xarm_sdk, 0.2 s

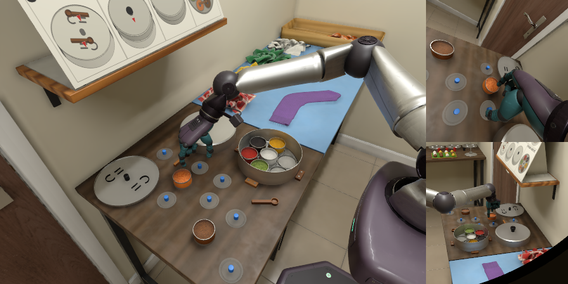R 580 51 921, -2 0 -100, 49 87 -1, 44, tips 15 6 124, 15 87 125, 6 43 74, -10 40 66, -21 39 60. Base. Camera 226 444 1465, 44 -60 -67, -82 -57 -3
arm.set_servo_cartesian([580.4, 51.5, 921.3, -179.5, -0.8, 150.7])
arm.set_gripper_position(390)
arm.move_thumb(15.5, 6.2, 124.2)
arm.move_index(14.8, 87.1, 125.4)
arm.move_middle(6.1, 43.5, 73.9)
arm.move_ring(-10.1, 40.4, 66.0)
arm.move_little(-21.5, 38.9, 59.6)
base.move(0.0, 0.0, 0.0)

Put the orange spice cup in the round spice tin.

arm.set_servo_cartesian([600.0, 93.7, 916.5, -179.7, -0.2, 151.2])
arm.set_gripper_position(391)
arm.move_thumb(15.4, 6.3, 124.2)
arm.move_index(14.8, 87.9, 125.5)
arm.move_middle(6.2, 43.6, 73.6)
arm.move_ring(-10.1, 40.4, 65.9)
arm.move_little(-20.7, 39.1, 59.2)
base.move(0.0, 0.1, 0.0)
